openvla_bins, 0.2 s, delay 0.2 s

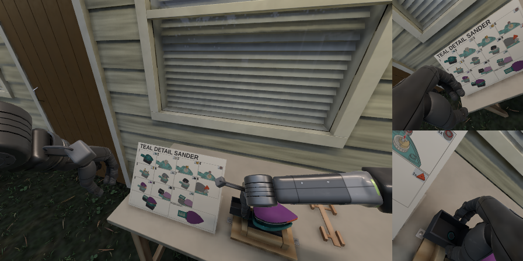R 175 276 556, -2 89 46, 35 -42 84, 41, tips 14 18 124, 24 73 125, 6 74 125, -10 43 56, -22 42 51. L -224 133 370, 0 88 47, -17 46 -87, 19, tips 15 -30 124, 24 -63 125, 7 -64 125, -10 -41 66, -21 -39 60. Base. Camera 614, 0 -89 -46

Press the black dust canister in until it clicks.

128 126 128 128 128 128 68 128 128 128 128 128 128 128 128 128 128 128 128 128 128 128 128 128 128 128 128 128 51 128 128 128 128 128 128 128 128 128 128 128 128 128 128 128 128 128 128
